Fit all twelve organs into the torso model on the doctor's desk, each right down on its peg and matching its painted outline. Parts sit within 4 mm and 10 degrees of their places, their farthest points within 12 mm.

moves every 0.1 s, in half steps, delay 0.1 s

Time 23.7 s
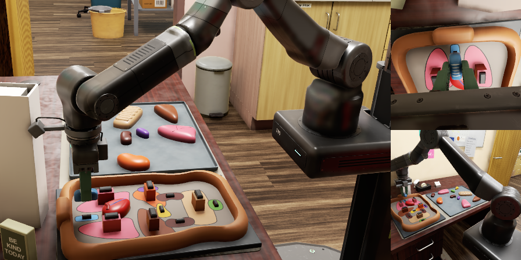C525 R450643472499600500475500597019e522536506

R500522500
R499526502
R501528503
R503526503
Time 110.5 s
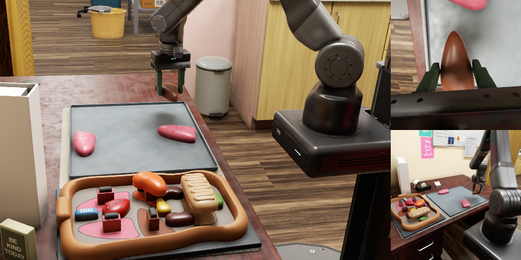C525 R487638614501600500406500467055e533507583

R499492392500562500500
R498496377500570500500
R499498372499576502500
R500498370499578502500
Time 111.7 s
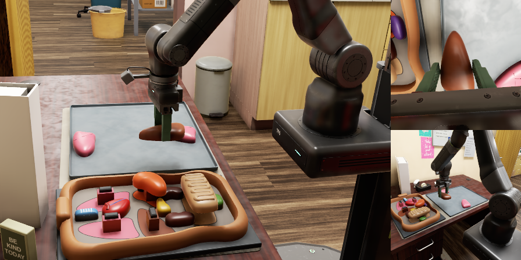C525 R485637533500600501475499597055e539503539

R496498370498578499500
R496500370500578500500
R498500369499578502500
R498500371497578501500
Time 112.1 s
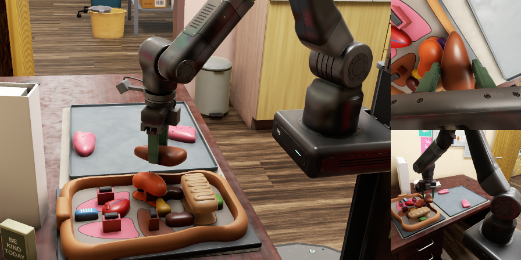C525 R484637504500600501533499594055e541507525

R496502375497574501500
R496506383498570499500
R497508405498558499500
R497506430499544502500
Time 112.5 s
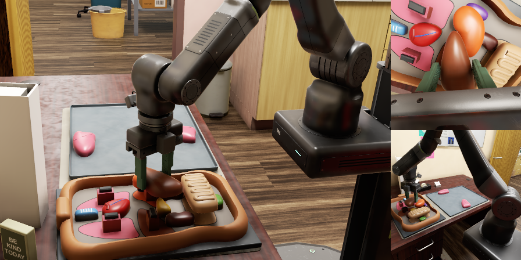C525 R484638477500600501577500564055e542514511

R498502460499526502500
R499500483498512499500
R501498496
hold
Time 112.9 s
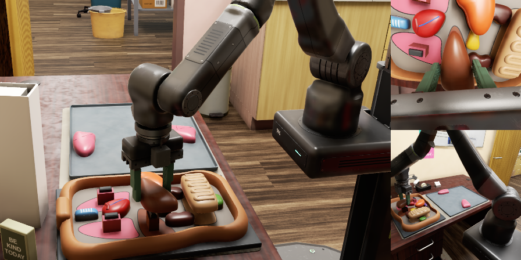C525 R483639469500600501587500549056e542518505

hold
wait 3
R498498506
hold
hold
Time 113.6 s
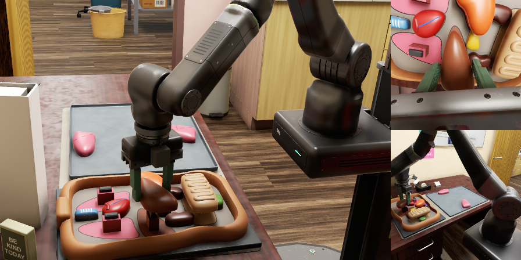C525 R483639469500600500587500550056e541518505

hold
R501506503499502502500
R501514503
R501520503
R501522503
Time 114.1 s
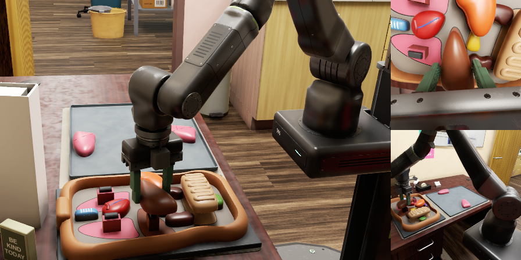C525 R483641470499600500587501549056e541519505

R501522503
R501520503
R501518503
R501518503
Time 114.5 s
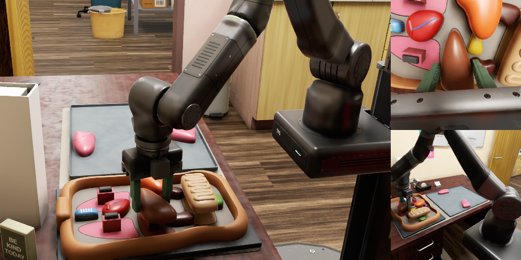C525 R483647470499600500587501549056e539521503

R501514503
R501510503
hold
hold
R501504503
